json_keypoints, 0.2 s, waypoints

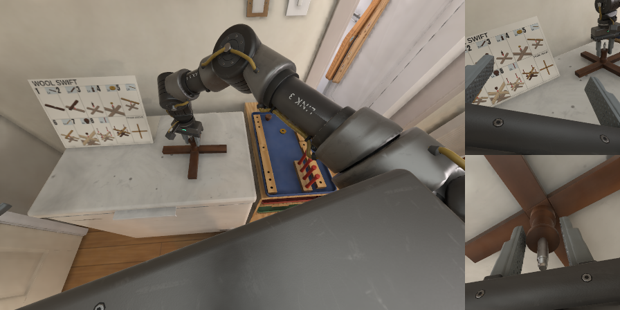R 589 4 922, 0 -1 -100, 57 82 0, 41. L 410 480 1144, 77 -63 -8, -61 -68 -41, 110. Base. Head -19 57. Camera 116 -22 1489, 52 -18 -84, -32 -95 0
{"right": {"points": [588.3, 5.1, 1041.5, 571.4, -21.0, 921.6, 606.2, 29.5, 921.4]}, "left": {"points": [317.7, 555.7, 1153.9, 370.7, 435.2, 1117.9, 449.4, 524.2, 1170.7]}, "base": [0.0, 0.0, 0.000], "head": [-0.327, 0.994]}

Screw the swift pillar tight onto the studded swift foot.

{"right": {"points": [588.4, 4.3, 1041.2, 568.4, -9.4, 921.1, 609.6, 17.7, 921.3]}, "left": {"points": [317.8, 556.0, 1153.8, 370.8, 435.5, 1117.7, 449.6, 524.4, 1170.6]}}
